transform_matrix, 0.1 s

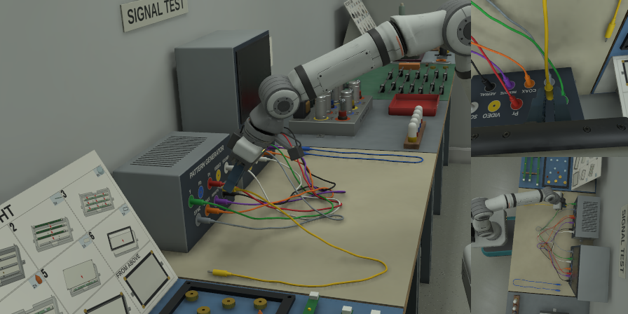R 670 112 141, 51 -7 -86, 15 99 1, 11. Camera 380 1316 631, 21 -92 -33, -98 -20 -7
matrix: -0.849 0.147 0.508 0.670 0.131 0.989 -0.067 0.112 -0.512 0.010 -0.859 0.141; gripper: 0.011

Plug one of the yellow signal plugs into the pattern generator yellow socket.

matrix: -0.843 0.156 0.514 0.675 0.134 0.988 -0.080 0.057 -0.520 0.002 -0.854 0.141; gripper: 0.000
